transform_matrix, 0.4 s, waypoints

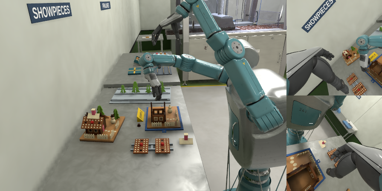R 567 -96 200, 1 -3 -100, -43 90 -3, 34, tips 15 22 124, 24 71 126, 6 71 125. L 497 11 525, 6 0 -100, -100 0 -6, 96, tips 15 12 123, 21 -106 124, 4 -106 125. Base. Camera 480 1081 711, 12 -91 -39, -99 -11 -6
right matrix: -0.903 -0.430 0.007 0.567 -0.430 0.902 -0.030 -0.096 0.006 -0.030 -1.000 0.200; gripper: 0.034; thumb: 0.015 0.022 0.124; index: 0.024 0.071 0.126; middle: 0.006 0.071 0.125
left matrix: 0.001 -0.998 0.061 0.497 -1.000 -0.001 -0.001 0.011 0.001 -0.061 -0.998 0.525; gripper: 0.096; thumb: 0.015 0.012 0.123; index: 0.021 -0.106 0.124; middle: 0.004 -0.106 0.125
base: 0.000 0.000 0.000

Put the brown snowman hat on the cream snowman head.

right matrix: -0.906 -0.422 0.008 0.566 -0.422 0.906 -0.024 -0.097 0.003 -0.025 -1.000 0.200; middle: 0.006 0.070 0.125
left matrix: 0.006 -0.999 0.052 0.496 -1.000 -0.006 0.001 0.009 0.000 -0.052 -0.999 0.525
base: 0.010 0.014 0.058
